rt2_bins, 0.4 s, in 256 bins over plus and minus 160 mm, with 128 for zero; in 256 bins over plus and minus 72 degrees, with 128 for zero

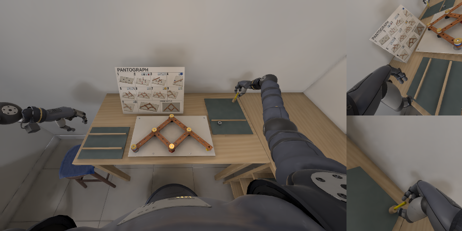R 666 -551 83, 7 0 -100, 100 6 7, 10, tips 15 29 124, 16 64 125, 6 43 74, -10 40 66, -22 39 60. L 502 413 151, 0 0 -100, -74 68 0, 41, tips 15 -19 124, 24 -75 125, 6 -75 125, -10 -40 65, -21 -39 59. Base. Head -9 53. Camera 124 -11 640, 60 -9 -80, -15 -99 0

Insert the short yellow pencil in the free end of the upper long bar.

0 128 128 127 128 128 128 247 128 132 128 128 124 128 128 128 128 128 128 128 128 128 128 128 128 128 128 128 128 145 128 128 128 128 128 128 128 128 128 128 128 128 128 128 128 128 128 128 128 128
